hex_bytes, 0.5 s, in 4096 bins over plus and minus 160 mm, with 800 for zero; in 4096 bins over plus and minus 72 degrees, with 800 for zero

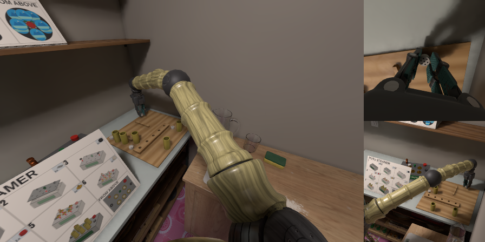R -317 527 888, 0 100 0, 80 0 60, 23. Base. Camera 573, 0 56 83, 100 0 0

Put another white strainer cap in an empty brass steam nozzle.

508370667800800800FEE800800800
